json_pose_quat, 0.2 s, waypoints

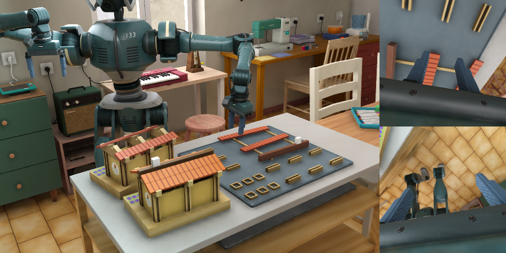R 350 -225 355, 0 0 -100, 0 -100 0, 110. L 383 481 123, -8 -8 -99, -79 -60 12, 46. Base. Camera 1804 352 718, -93 -3 -38, -2 100 -4
{"right": {"position": [0.350, -0.225, 0.355], "rotation": [0.000, -1.000, 0.000, 0.000], "gripper": 0.110}, "left": {"position": [0.383, 0.481, 0.123], "rotation": [0.056, 0.894, -0.445, -0.019], "gripper": 0.046}, "base": [0.000, 0.000, 0.000]}

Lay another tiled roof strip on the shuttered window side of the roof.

{"left": {"position": [0.353, 0.525, 0.109], "rotation": [0.031, 0.891, -0.453, -0.010]}}
